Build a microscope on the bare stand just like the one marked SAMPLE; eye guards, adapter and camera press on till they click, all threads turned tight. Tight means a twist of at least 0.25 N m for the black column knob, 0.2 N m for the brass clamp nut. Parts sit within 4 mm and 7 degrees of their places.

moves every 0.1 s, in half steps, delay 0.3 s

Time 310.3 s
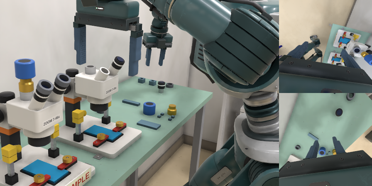C521 R520603610494599509596503528047e594547630 L485550417500600500412500548110e536525370

R533554576492532496500
R525550557493524498500
R515542534496514498500e503506498
R507528518
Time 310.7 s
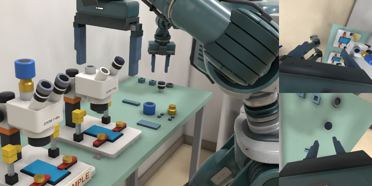C521 R528615628499600503600501503047e602548628 L485550417500600500412500548110e536525370

R501512507500504500500
R501504502
hold
hold
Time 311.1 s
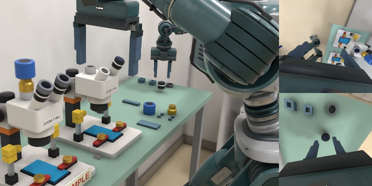C521 R530622633500600501600500496047e603549628 L485550417500600500412499548110e536525370

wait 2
R501522502
R501544502
R498552501
R499548498
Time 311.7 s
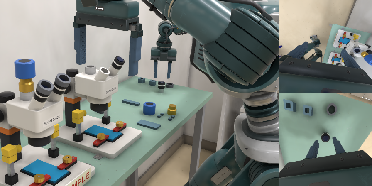C521 R530623633500600501600500496047e602549628 L485550417500600500412500548110e536525370

R500530500
R500510500
hold
R500500500500500500460
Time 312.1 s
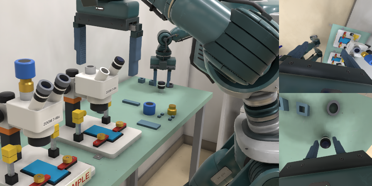C521 R530633633501600501600499496047e599548629 L485550417500600500412500548110e536525370

R500500500500500500460
R500500500500500500460
hold
hold
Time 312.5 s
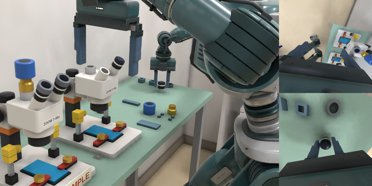C521 R530633633501600501600499496033e599548629 L485550417500600500412500548110e536525370

hold
R499472496500498500500
R494446487501494502500
R480434459504484502500
R469436432508474504500
